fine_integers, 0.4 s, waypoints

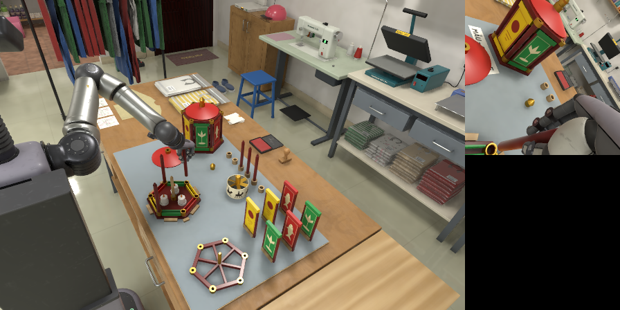R 150 -508 166, -3 3 -100, 34 -94 -4, 6, tips 13 25 105, 20 43 105, 5 45 105, -9 36 47. Base. Camera -695 -153 931, 64 -44 -63, -53 -85 5
15048,-50770,16623,-30599,-5418,340,638,1297,2502,10466,2029,4286,10534,537,4514,10545,-857,3616,4704,0,0,0

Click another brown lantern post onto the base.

15043,-50784,15717,-30495,-5396,356,0,1297,3316,10263,1960,4034,10429,507,4085,10350,-856,3615,4794,0,0,0
